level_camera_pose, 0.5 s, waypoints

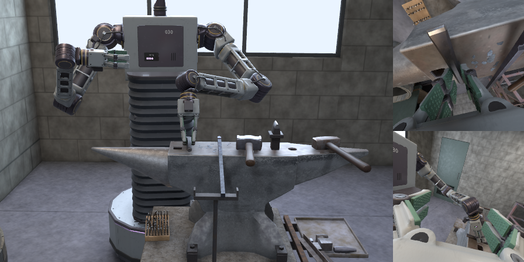R -263 211 1636, 97 7 22, 22 2 -97, 112. L -24 477 1471, 3 82 -57, 100 0 4, 20. Camera 1310, 0 29 96, 100 -1 0
R434553659597507522522502403112 L494619618503582443600500504020

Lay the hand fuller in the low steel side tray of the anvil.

L495605620503582443600500504000
